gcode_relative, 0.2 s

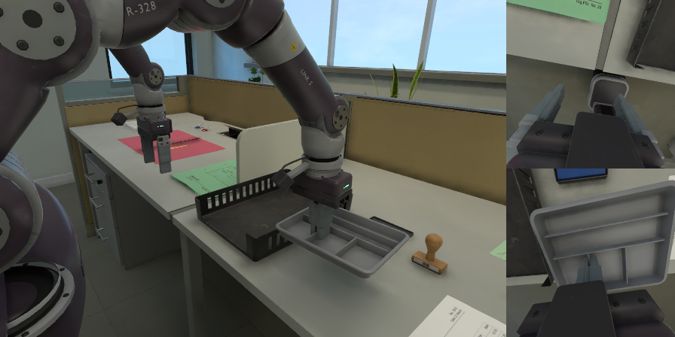R 531 -194 858, 8 1 -100, 9 -100 0, 4. L 407 262 897, 0 0 -100, 0 -100 0, 94. Camera 101 -525 1178, 59 73 -35, 78 -63 0

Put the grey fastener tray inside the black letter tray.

T1 G91 G1 X2.2 Y18.2 Z6.7 A0.2 B0.0 C7.4 S0.0
